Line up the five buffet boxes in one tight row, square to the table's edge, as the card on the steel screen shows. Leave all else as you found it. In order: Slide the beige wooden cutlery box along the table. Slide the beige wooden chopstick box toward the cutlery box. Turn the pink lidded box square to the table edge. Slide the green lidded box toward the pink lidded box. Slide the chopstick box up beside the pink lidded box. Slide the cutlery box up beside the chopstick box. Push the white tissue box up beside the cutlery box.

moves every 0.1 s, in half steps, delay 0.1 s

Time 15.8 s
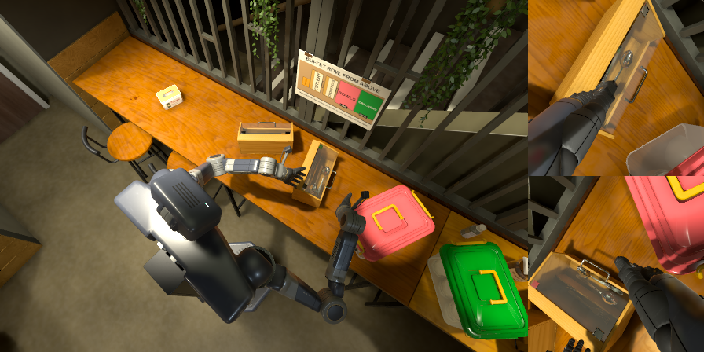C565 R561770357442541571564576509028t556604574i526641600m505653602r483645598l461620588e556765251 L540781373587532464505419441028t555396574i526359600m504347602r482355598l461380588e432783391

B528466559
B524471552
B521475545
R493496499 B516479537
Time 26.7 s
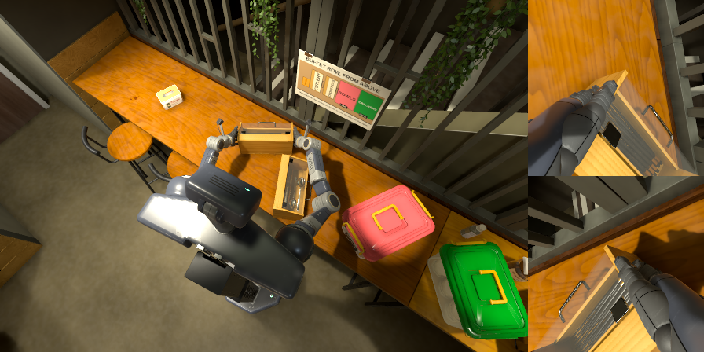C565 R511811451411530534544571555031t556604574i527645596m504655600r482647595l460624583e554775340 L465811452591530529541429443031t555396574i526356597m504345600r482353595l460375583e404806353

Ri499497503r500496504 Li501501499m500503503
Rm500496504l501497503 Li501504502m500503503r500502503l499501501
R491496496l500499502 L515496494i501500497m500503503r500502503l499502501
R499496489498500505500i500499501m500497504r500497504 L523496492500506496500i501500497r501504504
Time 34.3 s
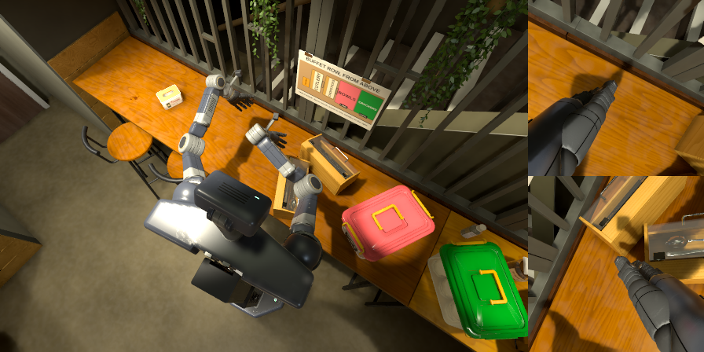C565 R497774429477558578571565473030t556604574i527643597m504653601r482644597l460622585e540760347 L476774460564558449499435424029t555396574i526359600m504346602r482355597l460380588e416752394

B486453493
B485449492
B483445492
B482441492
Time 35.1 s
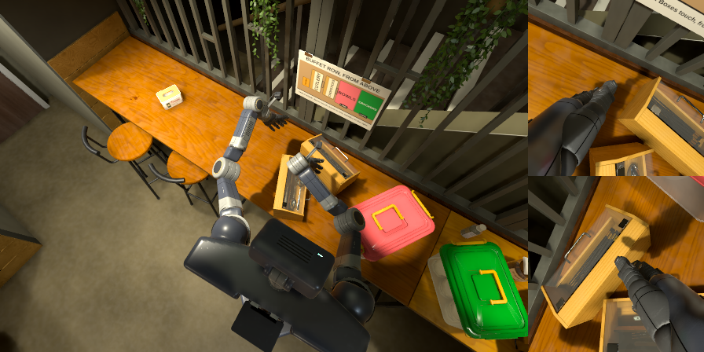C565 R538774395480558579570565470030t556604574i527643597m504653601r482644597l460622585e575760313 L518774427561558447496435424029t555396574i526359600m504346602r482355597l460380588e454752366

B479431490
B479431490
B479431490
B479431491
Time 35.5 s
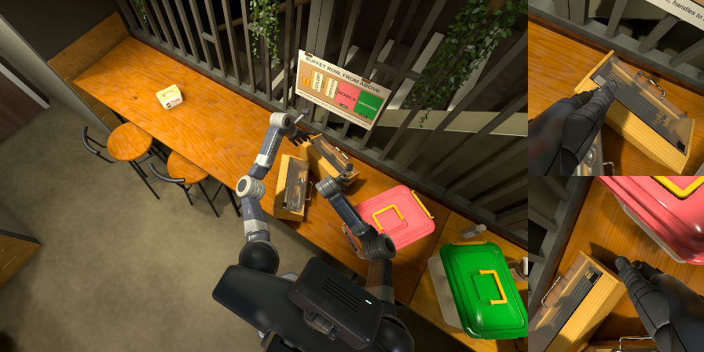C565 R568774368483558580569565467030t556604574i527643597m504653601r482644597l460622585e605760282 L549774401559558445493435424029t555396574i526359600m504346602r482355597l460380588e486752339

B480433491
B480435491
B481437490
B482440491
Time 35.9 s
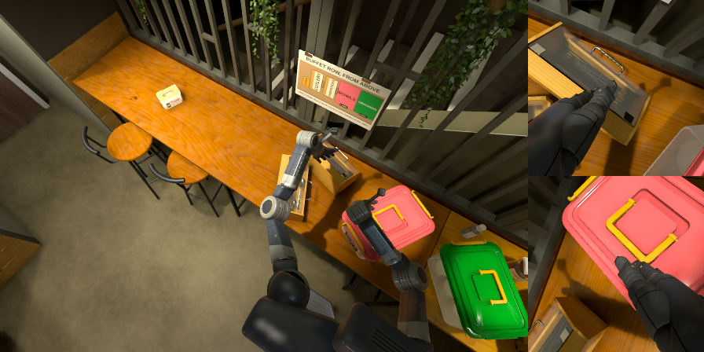C565 R592774345485558580568565465030t556604574i527643597m504653601r482644597l460622585e627760258 L575774378558558443491435425029t555396574i526359600m504346602r482355597l460380588e509752318

B483444492
B484449493
B486453493
B488458494
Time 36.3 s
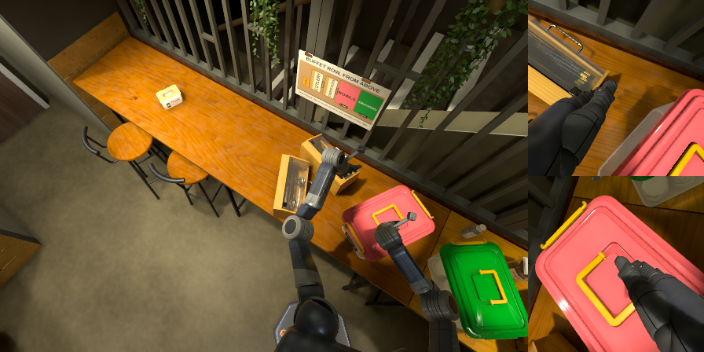C565 R612774324487558580567565464030t556604574i527643597m504653601r482644597l460622585e644760238 L595774358556558442489435425029t555396574i526359600m504346602r482355597l460380588e528752301

R497500499 B489463495
B490468495
B492474496
B494480497
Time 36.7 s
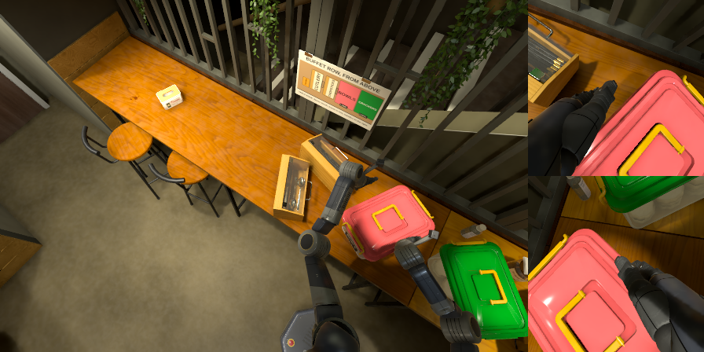C565 R624774313488558581566565463030t556604574i527643597m504653601r482644597l460622585e652760228 L607774347556558441488435425029t555396574i526359600m504346602r482355597l460380588e537752292

B496487498
B498493499
hold
hold
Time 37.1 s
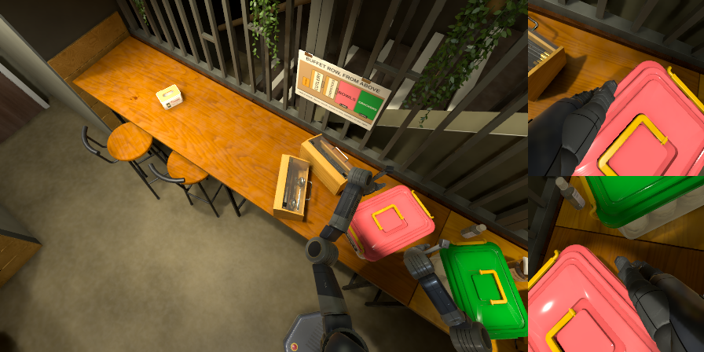C565 R629774307489558581566565463030t556604574i527643597m504653601r482644597l460622585e657760222 L613774341555558440488435425029t555396574i526359600m504346602r482355597l460380588e542752287

hold
hold
hold
hold
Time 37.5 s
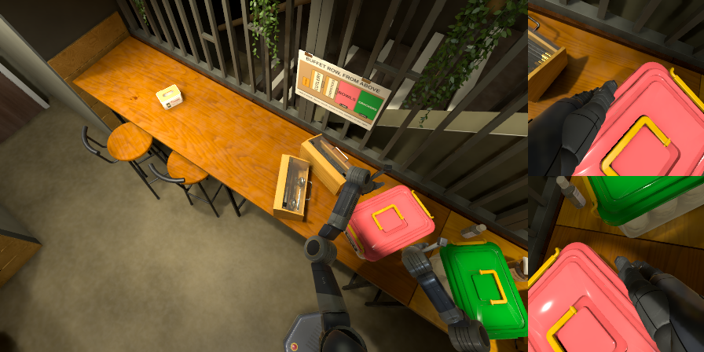C565 R628774308489558581566565462030t556604574i527643597m504653601r482644597l460622585e657760222 L612774342555558440488435425029t555396574i526359600m504346602r482355597l460380588e542752287

hold
hold
hold
hold
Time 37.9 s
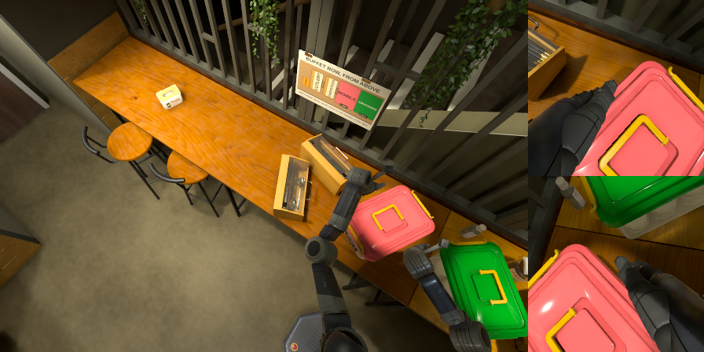C565 R629774307489558581566565462030t556604574i527643597m504653601r482644597l460622585e657760222 L612774342555558440488435425029t555396574i526359600m504346602r482355597l460380588e542752287

R500516500499500503500 L499516498499500503500
R498536505498500505500 L498536501498500505500
R495560512498500505500 L499558503497500506500
R494572514498500505500 L499572503497500506500
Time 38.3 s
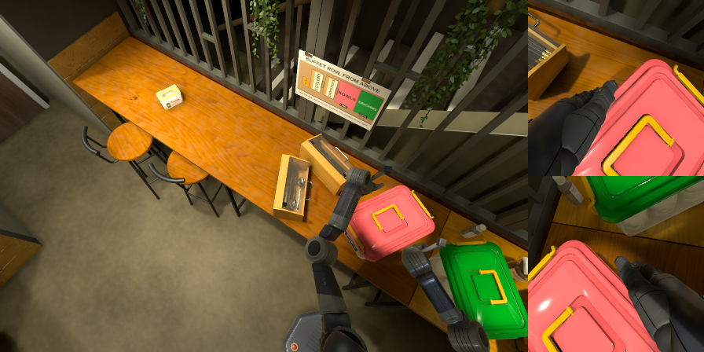C565 R628780309487559580564566462030t556604574i527643597m504653601r482644597l460622585e655763221 L612780343554559440489434426029t555396574i526359600m504346602r482355597l460380588e544753287

R493566513497500504500 L501566497
R494546510e480520497 L503546489
R492522511e471514501 L507522478
R490506514e466502509 L509504470
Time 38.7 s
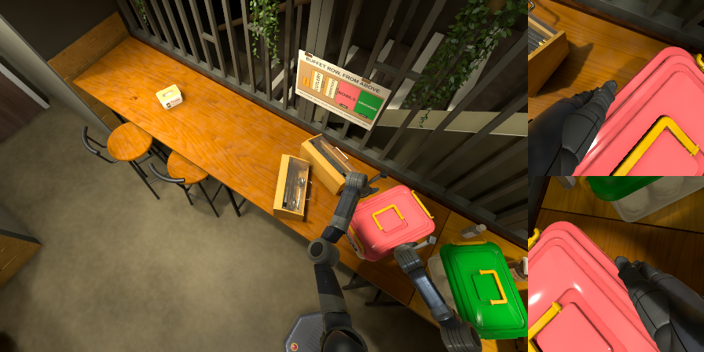C565 R626793313486560579563567461030t555604574i527643597m504653601r482644597l460622585e651768220 L612793342552559439490432427029t555396574i526359600m504346602r482355597l460380588e544759285

R488498520 L511496469
R490496519 L512498471
R492496515 L512498476
R491496514 L512498476l500498497
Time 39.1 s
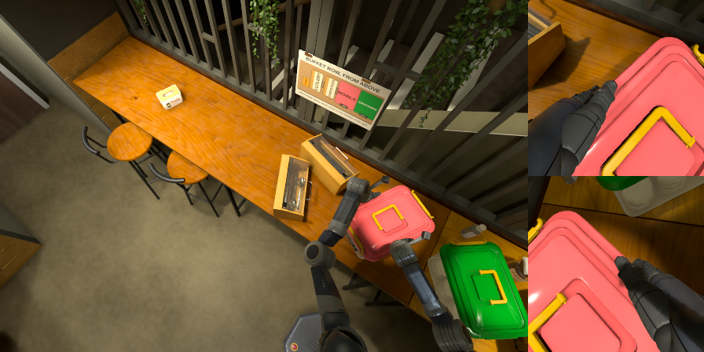C565 R624793317487561578563566459032t556604574i526647592m504654601r482644597l460624583e646766222 L614793338553560440491433426030t555396574i526355596m504346602r482355597l460378587e541762284

R492494511i501496505m500499501r501499501l500499502 L513498477i501503503l500499498
Rr501499502l500499502 Li501504503
Ri501495507r501499502l500498503 Li501504504
Ri501494507m501498503l501496505 Li501504504l500503502
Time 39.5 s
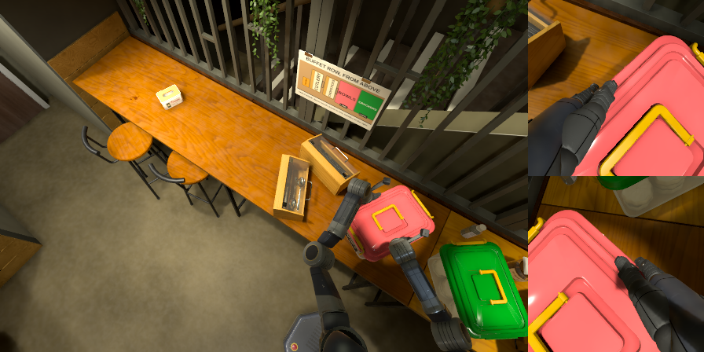C565 R624793317488562578563565458032t555604574i526648590m504654600r482646596l459627580e645765223 L614793338553561440492434425031t555396574i526354594m504346602r482355597l460376585e541763284

Ri502493508l501495507 L510498481i501505504l500501499
R495494507508494503500i502492509 L509498479496498497500i502505504l500501499
R497494506508488503500i502490511m501497504r501498503l501495507 L508498476496492497500i502505504l500501498
R499494507506482503500i502490512l501495507 L505498470496488497500i502505503l500503501e482516491
R502494508505476502500i502490512l501495506 L502498470496482497500i502504502l499502499e476520488
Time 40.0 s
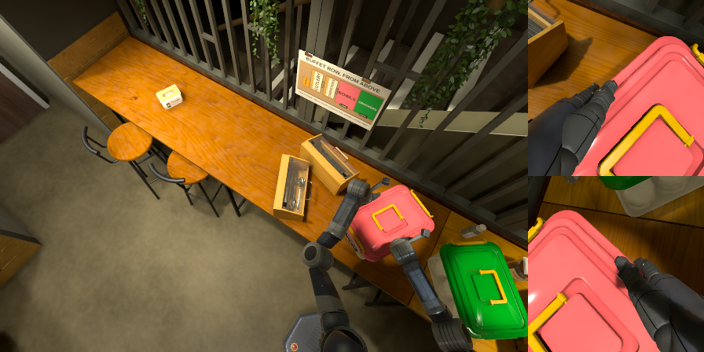C565 R625793317485562577564566460031t555604574i526646593m504654601r482645597l459626582e647766222 L614793337555561442494434425031t555396574i527353593m504346602r482355597l460375583e540764283

R503494505507470501500i502492509r501500500l501495506 L501498468496476497500i502503501l499501500
R505494504508466503500i501491509r501499500 L502498465496470497500i502504504m500503503l499501501
R505494506506464503500m500501499r500500499l502495505 L504496464496468497500m500504505r500503503l500502503
R505494506506464503500i501492508m499501498l502496503 L506496463496470497500i501505507m500505505r500503504
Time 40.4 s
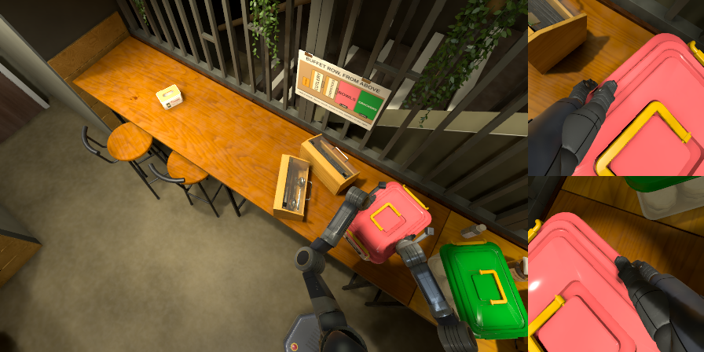C565 R627793317468562572571566475029t555604574i527643597m505652604r483644599l460622586e654768219 L612793334566561456511434425033t555396574i527353590m504344599r482353594l460375580e531771278

R501494506506466503500r499501499 L507496467496474497500i501506508m500505505l500503504
R497494506506472503500 L509498470496478497500m500505506r500503504l500503505
R492494506505480504500m500501499l501497502 L511498474496484497500i501507509r500505505l500503505
R489494506505484504500l501498501 L510498477496490497500r500505505
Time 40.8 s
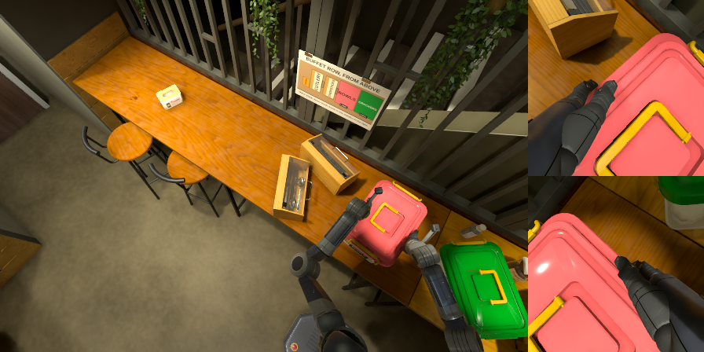C565 R629793317455562565575566489029t555604574i527642598m504653602r482645597l460621587e657769218 L611793331573561469525434429032t555396574i527353591m504346601r482353595l460375581e529775275

Ri501494507l501499500 L514498479497496495500i501507509m500504505r500504505l500505506
Rl501499499 L516498483
Rl501500498 Li500507509r500503504
Ri501494507l501500498 Li500507509
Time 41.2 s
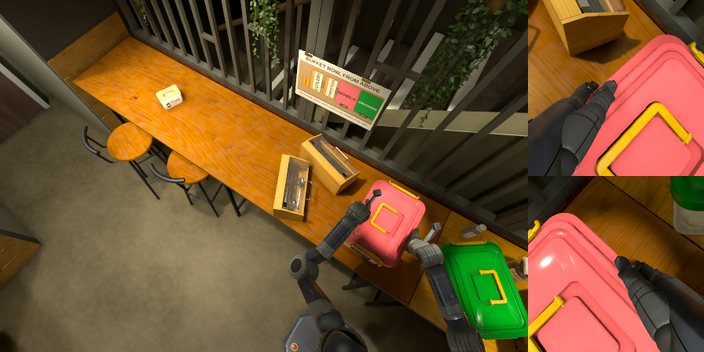C565 R629793318451561562575566494030t555604574i527645596m504654602r482645597l460622586e658769217 L610793330575561474529434431031t555396574i527354593m504347602r482356598l460377584e528777274

Ri501494507l501500498 Li500507509r500502503l501503504
R487496498i501493508l500502496 L518498484i500508510l501503504
R493496495l500500501 L522498482i500510511r501502502l501503504e507496505
R495496491i500491510l500499502 L525500478i501509509m501502501r501505505e507496505
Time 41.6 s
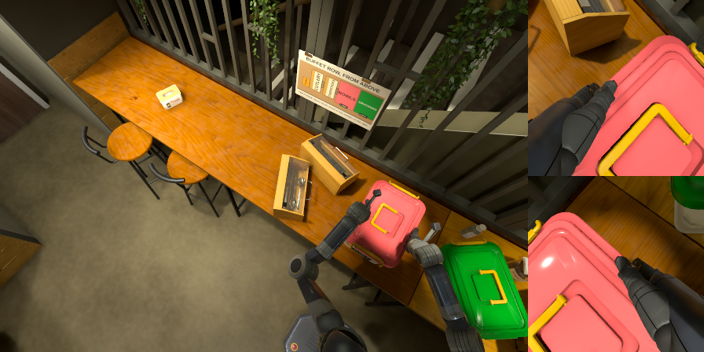C565 R629793318452561563575566494031t555604574i528647593m504654602r482645597l461623582e658769217 L610793330575561475530434431030t555396574i527355595m504348604r482355598l460377585e528777274

L523500479i501508508m501501501r501502502
Ri500490511m500499501l500498503 Li500508508m500498498l501501501
Ri500488512 Lm500497497r501501500
Ri499488513m500499501l500498503 Lr501501500l501500500
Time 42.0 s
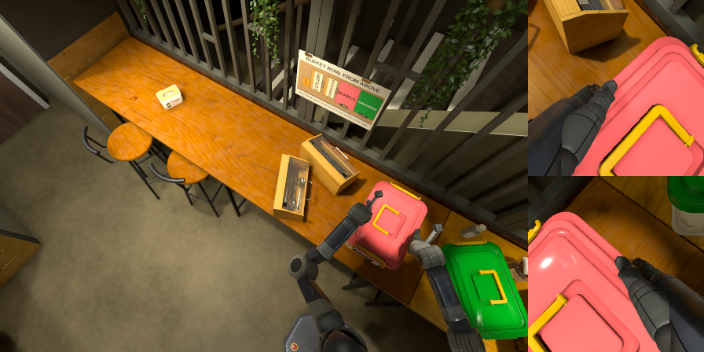C565 R631793317452561563575566494031t555604574i528646593m504654601r482645597l461624583e659770216 L611793329575561475530434431029t555396574i527357597m505348604r482356599l460379587e527776274

R486496498i499487513l499497504 L516498487r501501499
R494496492 L507500492r501501499
R504496487i499486514 L497500499i500508509r502501499l501500500
R511496483l500498503e520506487 L489500506r502501498l500499499
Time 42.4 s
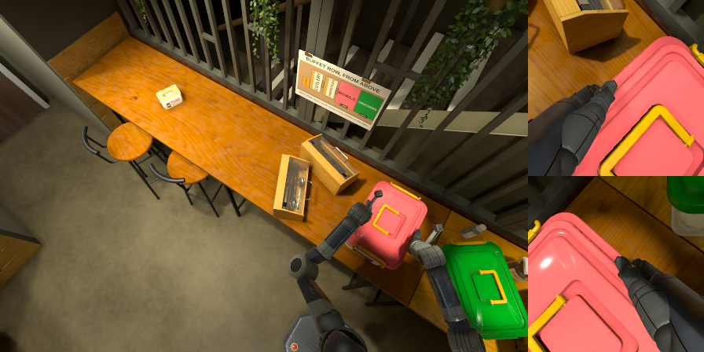C565 R632793316451561563575566494029t555604574i528643597m504653602r482645597l460622586e660771215 L611793330575560474529434431029t555396574i527358598m505347602r482357600l461379587e527776274

R516486478l500501500 L482488509i500506506r501498495
R517456477503498501500i498492507l500501499 L477458512i500506506r499498496
R522428477504496498500i499497502 L482430505501500497500i500504503r499498499
R531420473505494497500i500503498l500501499 L504422482505496497500i500496496r499499500
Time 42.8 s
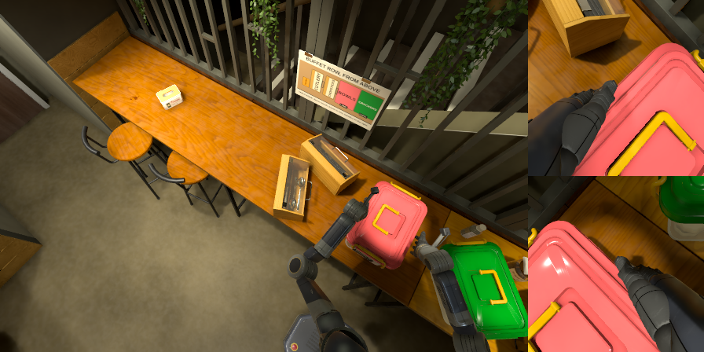C565 R635787312450559563575567497024t555604574i526632608m504653602r482645597l460622586e665770214 L607787333576559473528433431025t555396574i527365606m505347602r483356597l461378586e526772276

R544434463505492497500i500508493 L534432457507492496500i500492491e506484511
R564458453505488497500i500509492 L559456435507488496500i500493493e515496508
R577480449504482498500i500507493l500501499 L573478424504486498500i500495495e528506506
R583492448500482500500i500504495 L580492420501484497500e539510506
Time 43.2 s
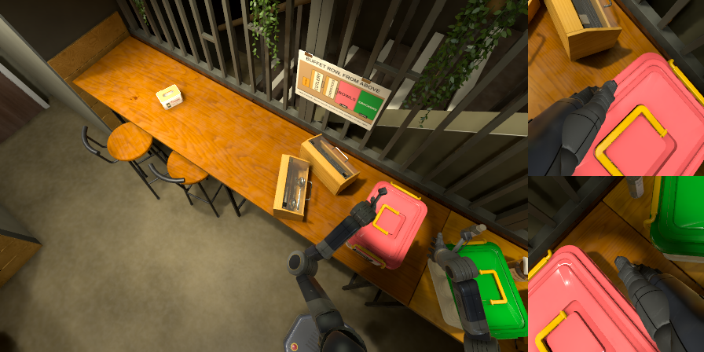C565 R644775306448558562576565503027t556604574i526639602m504653602r482645597l460623585e671769210 L613775325579558480530435430029t555396574i527359599m505347602r483355597l461378586e527771277

R582494450501482502500 L579496423501484497500i500499499e547506507
R581498451500482500500 L575498423502484499500e555502510
R580500449500482500500 L575498423502482499500e563496512
R581498448500482500500 L576498422502482499500e572494512
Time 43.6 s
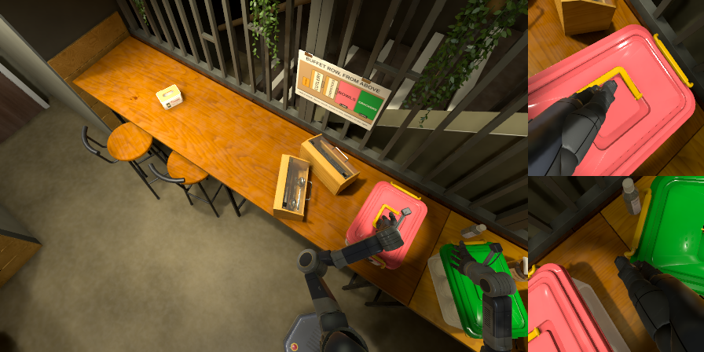C565 R664774294439558553575565515029t555604574i526643597m504653602r482645597l460624584e683773197 L632774307581558492539436434030t555396574i527356597m505347602r483355597l461378586e540772280

R583498448500482500500 L576498422502484499500e581490508
R584500449500482500500 L576498422502484499500e588484504
R584500449500482500500 L576500422502482499500e592482499
R584500449500482500500 L576500422502482499500e599482491
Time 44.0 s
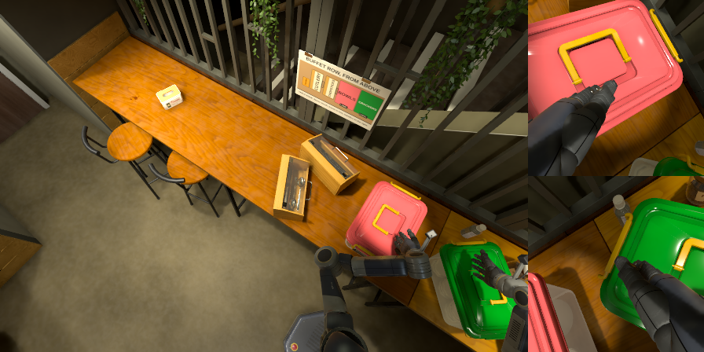C565 R682774283432558545572565525029t555604574i526643597m504653602r482645597l460624584e690773188 L649774291582558503547437438030t555396574i527356597m505347602r483355597l461378586e559769281

R584498449499482498500 L576500422502484499500e601482481
R584498449499482498500 L575498423502484499500e602480471
R584498449500482500500 L575498423502482499500e606490456
R584498449500482500500 L576498424502482499500e611516426
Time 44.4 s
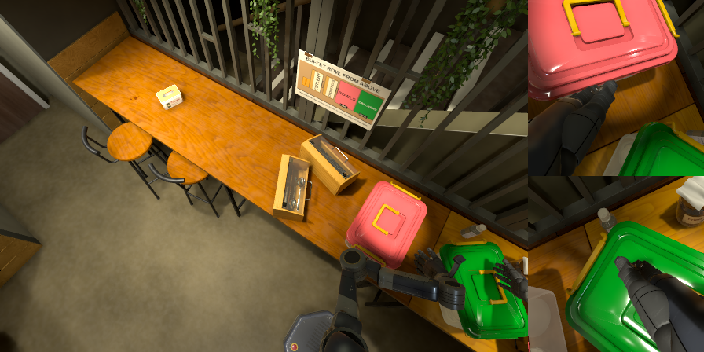C565 R698774273427558536568565534029t555604574i526643597m504653602r482645597l460624584e694771183 L664774277581557513554437443030t555396574i527356597m505347602r483355597l461378586e576766277

R584498449499482498500 L575498423502482499500e609534398
R584498449499482498500 L574500421502482499500e601530382
R579498452500482500500 L569500425502484499500e585518381
R562496463500486500500 L554500440502488499500e561508401
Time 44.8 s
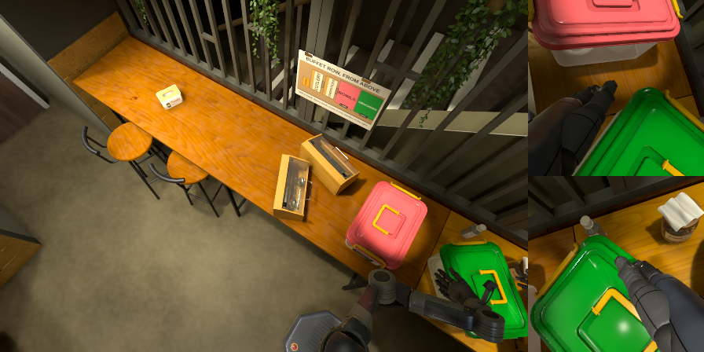C565 R720774260422558524562565544029t555604574i526643597m504653602r482645597l460624584e701760179 L683774259578557526562438452030t555396574i527356597m505347602r483355597l461378586e603771250

R539496475501492497500 L532500458502492499500e537504429
R515498490501496497500 L511498483501496497500
L498498496
R492498502
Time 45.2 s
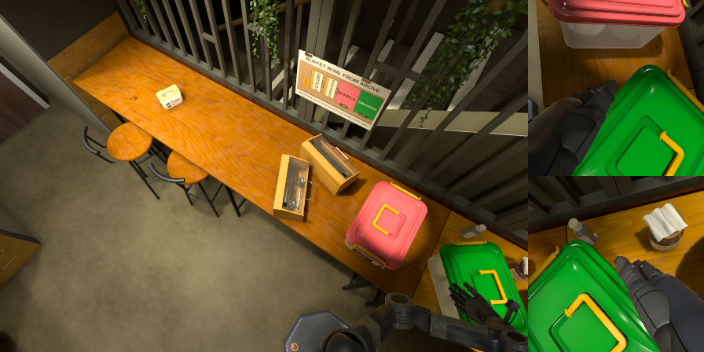C565 R728774255421558520559565548029t555604574i526643597m504653602r482645597l460624584e702756179 L690775252576557531564438455030t555396574i527356597m505347602r483355597l461378586e608771241

hold
hold
R497516499497500499500 L498518496
R496538500493500499500 L498538496e489526488
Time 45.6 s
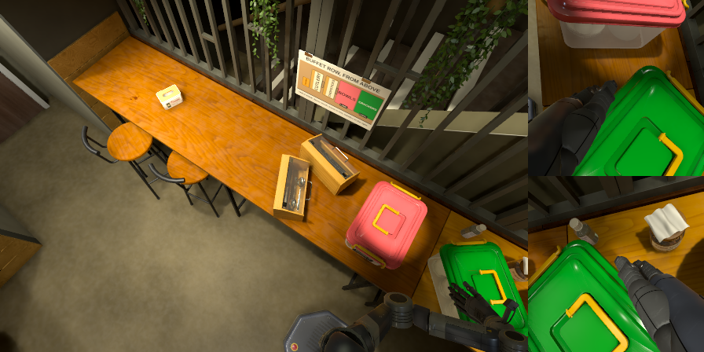C565 R727774256421558520560565547029t555604574i526643597m504653602r482645597l460624584e702756179 L689775252577556531564438455030t555396574i527356597m505347602r483355597l461378586e608771241

R490560503491500500500 L498562501e483540480
R487572505493500499500 L501574502e478544475
R486564503496500500500 L503568501e483534477
R484546499 L506548499e492520480
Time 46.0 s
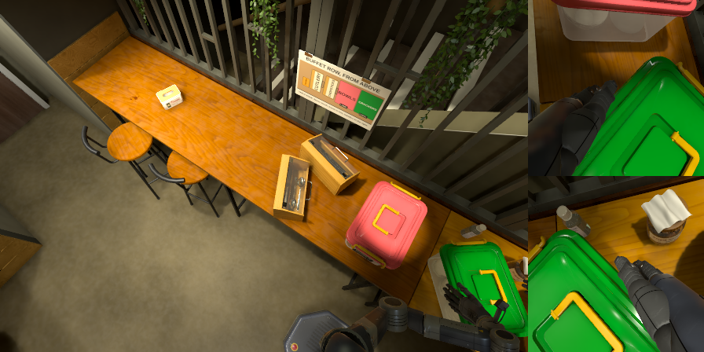C565 R727786256421559517560567544029t555604574i526643597m504653602r482645597l460624584e700761180 L690787252577556531564438454030t555396574i527356597m505347602r483355597l461378586e605779237

R478524496 L513524500e503502485
R470506495 L522506500e514488488
R469498496 L525496500e520480490
R470498498 L521498501
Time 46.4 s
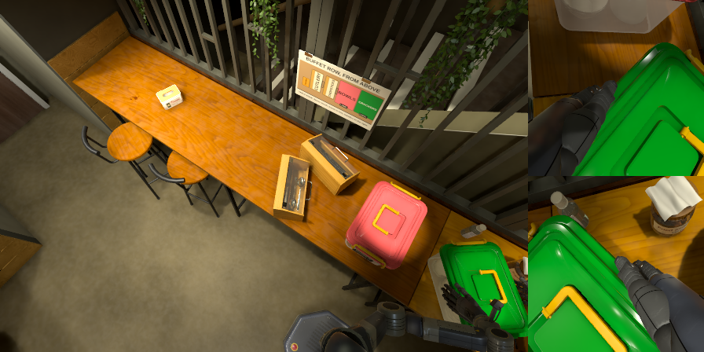C565 R722793256421559516560568543029t555604574i526643597m504653602r482645597l460624584e698768177 L695794252577556531564438454030t555396574i527356597m505347602r483355597l461378586e606780233

R474498498 L516498501i500499499
R477498499i501499502l501499502 L513496500i500501501
R479498499i501499502l501498502 Li501503504
Ri501497504 Li501505506
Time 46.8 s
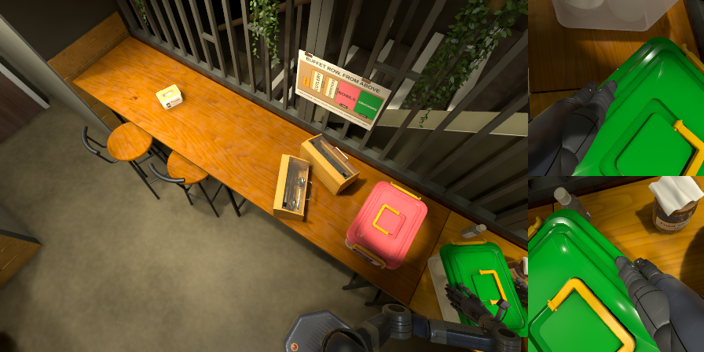C565 R720793256422560517561567543032t555604574i526648591m504654601r482645597l460626581e698770176 L697794252575558532566439455033t555396574i526351589m504346601r483355597l460376584e607778232

Ri501496506l500497503 L508496498i501506508
Ri501495507l500496504 Li501507508l500502502
R483498502499500503500i501493509l501495505 L506496499i501507509
R476498506499504503500i501490512m500498503r500498502l501495506 L501496506500510496500i501508509
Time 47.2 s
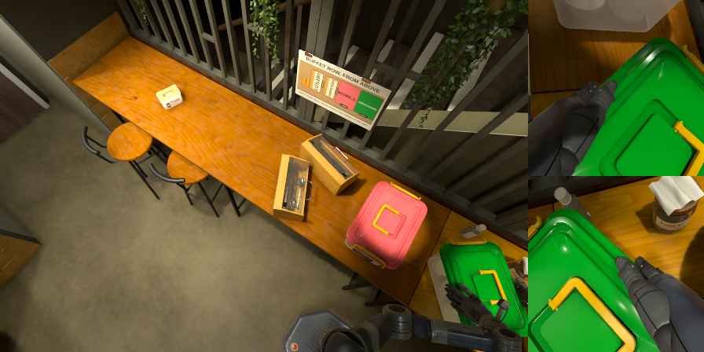C565 R720793256422560518561567543033t555604574i527649590m504654600r482646596l460624583e697770176 L697794253575558532566439456032t555396574i526352591m504347602r483355597l460377585e608777232

R469498509499508503500i501490512l501494507 L493496517500516496500i502508509l500501502e483520507
R456498516500514504500i501490511r501498502l501494507 L484496529499522494500i502509509e471534509
R447498523500518504500r501499502l501496504 L475496538501528493500i502509509
R436498529500524504500i502490511r500500501l501496505 L465496550501532493500l501502502
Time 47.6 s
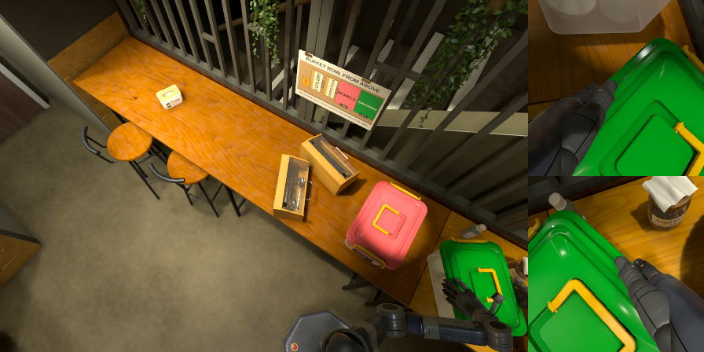C565 R717793258425560526565566536031t555604574i526646594m504654601r482644598l460623584e696773175 L694794257577558524562439450031t555396574i526354593m505347602r483355597l459376584e604782233

R430498534500530504500 L459494560502536495500i502507507
R426498536502532504500i501490511r499500500e477532503 L458494562502540495500i502508508
R426498536502532504500i501490511m501499500r500499500e476528506 L459494560500540496500i502509509
R426498536502532504500i501489511m501500500l501497504e475524513 L461494559500540496500l501502503
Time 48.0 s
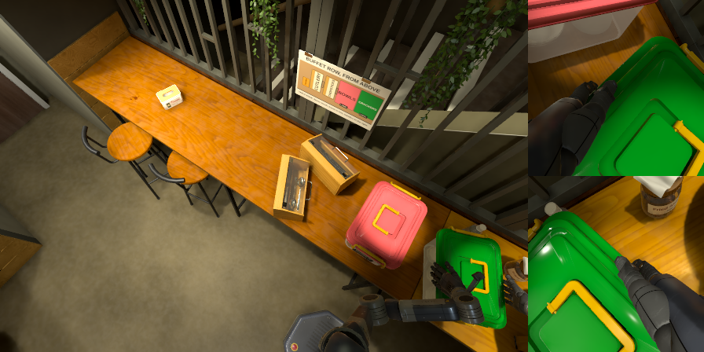C565 R705793266435561545573566517030t555604574i527645595m504653603r482644598l460623585e690782174 L682794271581558502546439435031t555396574i526354592m505346601r483355597l460377584e590791242

R428498540502530504500r500500499 L463494555502540495500i502510510
R434498537502526504500i501489511m500501499 L469494548502536495500i502510511m499501501
R440498531502522504500 L475494538501530493500i502510511
R449498527502516504500i501489511l501497503 L483494524500524496500i502511512l501502502
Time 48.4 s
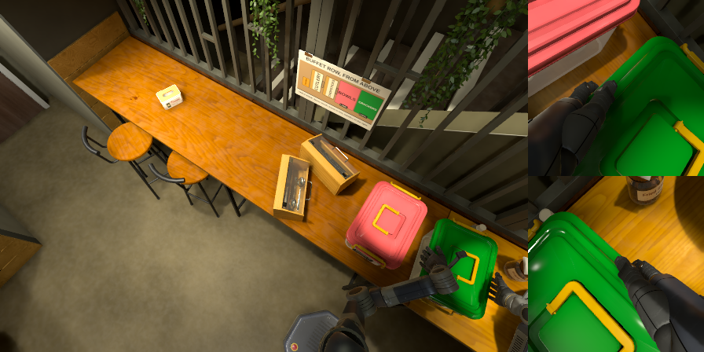C565 R696793272445561557575566501030t555604574i527644596m505653602r482644597l460623585e687785176 L675794282580558485531439427031t555396574i527354593m504347602r483355597l460377585e583793247

R459498521504510503500 L491494514500518496500
R472498515 L500494500i502511512l501502502
R480496508i501489512 L506496490m501500500l501502502
Ri501488512 Li502512513
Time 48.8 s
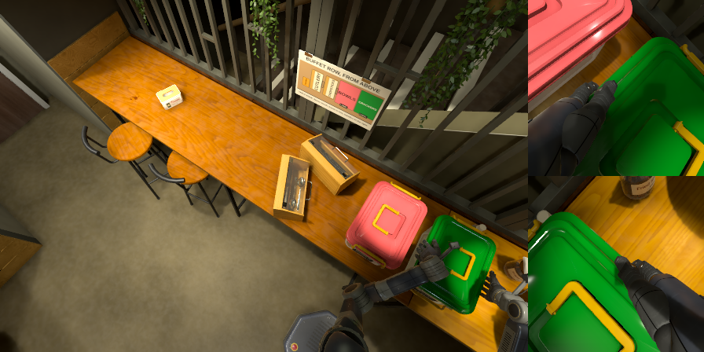C565 R692793275451561562575566495030t555604574i527644596m505654602r482644597l460622585e684786179 L672794286579557478524438425031t555396574i527354593m504347602r483355597l460377585e580794249

Li503511513l501502502
R483498507i501489511 L507496487i502512513l501502503
R491498500i501488511l500498502 L498496492i502514515l501501502
R499498494502496504500i501488512 L490496498i502515516
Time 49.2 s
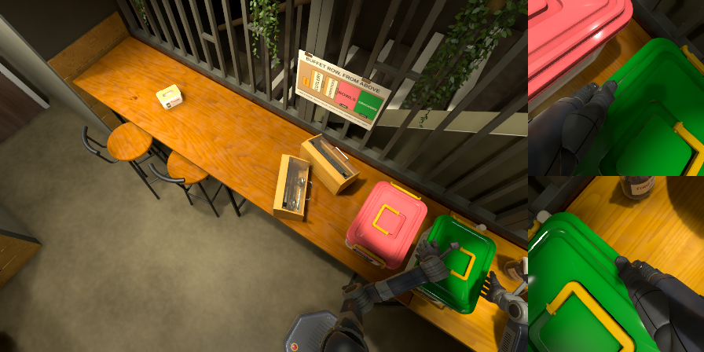C565 R693793274450561562575566495030t555604574i527643597m505654602r482644597l460622586e684786179 L671794287579557479524438425030t555396574i527355595m505347602r483355597l461378586e579794249

R508498489 L482496505i502515515l500501501
R513498486i500490509l500501499 L479492507l499499498
R507498496501504502500i500491508l500502498 L479468507i501507506
R497498506503510501500i500497503 L481440507i501505504l499498498
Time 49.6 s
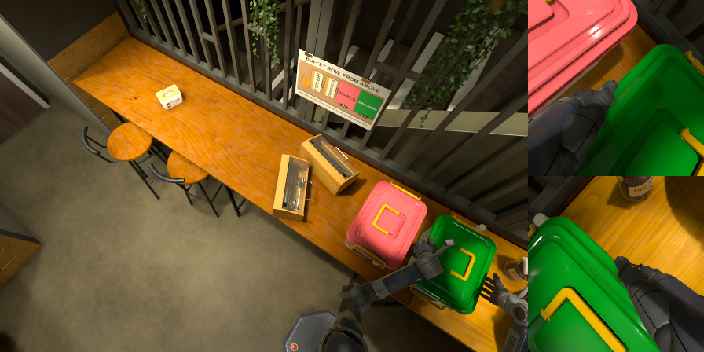C565 R695793273449560562574567496026t555604574i528635605m505654602r482644597l460621587e685786177 L668793289579557478523438425025t555396574i528365606m505347602r483355597l461379587e578795250

R484498513502508499500i499498501 L487424505i500501501
R475498517i499501499l500501499 L492426502i499494494e522462534
R463498524500500500500i499501499e500490518 L496440500i498490490
R457498529i500502498 L494456501i499491490
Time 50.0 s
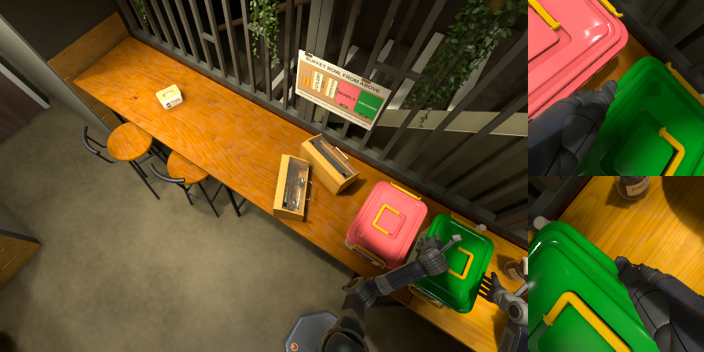C565 R692793276453560565574567492027t555604574i527639602m505654602r482644597l460623585e684786180 L666777290579556477522438425027t555396574i528362603m505347602r483355597l460377585e582787256

R456498528 L495476498i499494494
R462498522i499499501
R470498516i499499501
R479498511i499500500
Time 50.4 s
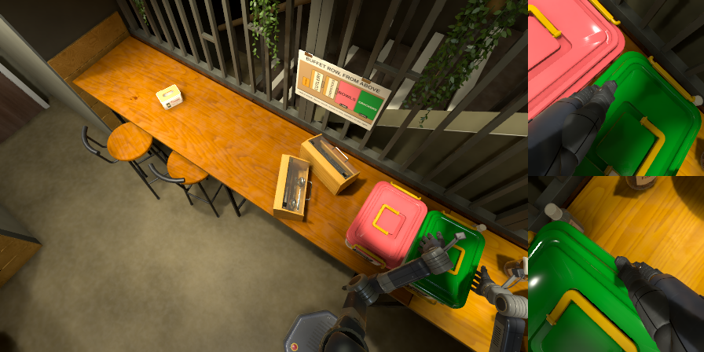C565 R684793281453560565574567492028t555604574i527641600m505654602r482644597l460623585e682785184 L666774290579556477522438425030t555396574i527356597m505347602r483355597l460377585e583786257

Ri499500500
hold
R495500503i501500500l500499501
hold
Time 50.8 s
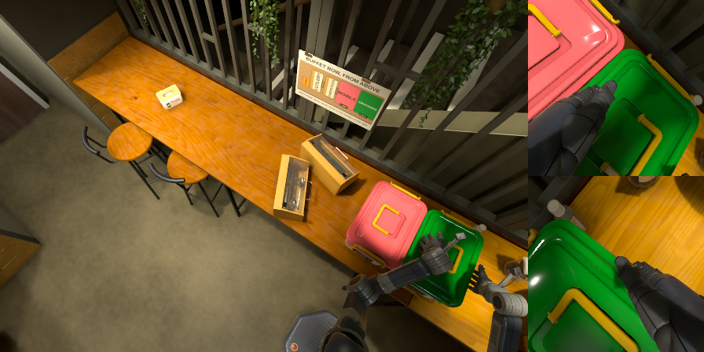C565 R684793282453560565574567492029t555604574i526642598m505654602r482644597l460624584e682785184 L666774290579556477522438425030t555396574i527356597m505347602r483355597l460377585e583786257

Ri501500500l500499502
Rl500498502
L495498503
Ri501500500l501498503
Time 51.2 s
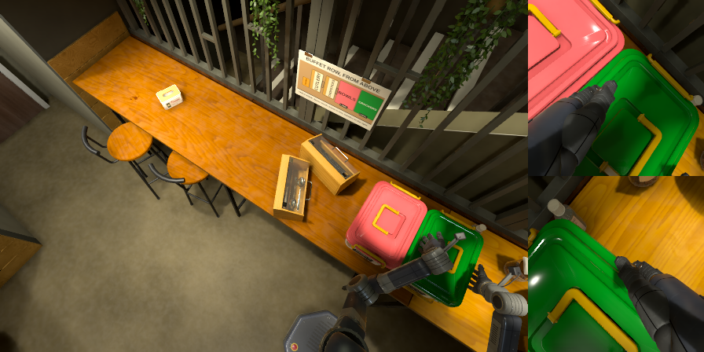C565 R683793282453560565574567492029t555604574i526643597m505654602r482644597l460623585e682785184 L666774290579556477522438425030t555396574i527356597m505347602r483355597l460377585e583786257

R496498500
Ri500501500
Rl501499502
hold
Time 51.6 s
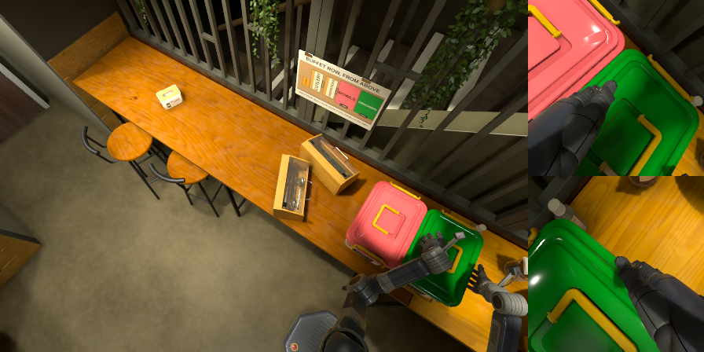C565 R683793282453560565574567492030t555604574i527644597m505654602r482644597l460623585e682785184 L666774290579556477522438425030t555396574i527356597m505347602r483355597l460377585e583786257

Rl501498502 Le493494513
Ri500501499l501499501 Le478488532
Rl501499501 Le466482543
Rl501500499 Le463476546
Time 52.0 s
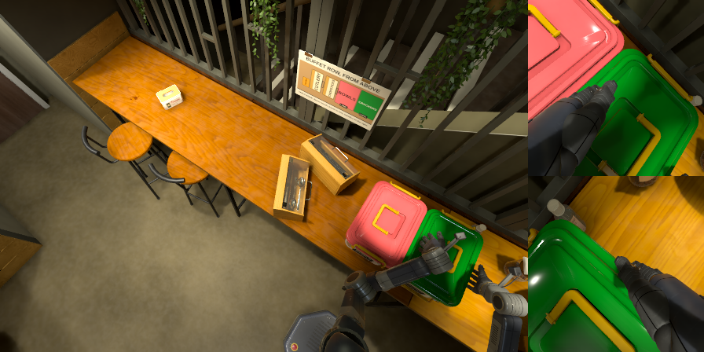C565 R684793282453560565574567492030t555604574i527645596m505654602r482644597l460621587e682785184 L666774290579556477522438425030t555396574i527356597m505347602r483355597l460377585e579784263

Ri500501499l501500499 Le463470546
Rl501500498 Le463466546
Rl501500498 L496498500e464462544
Rl501501497 Le464458544
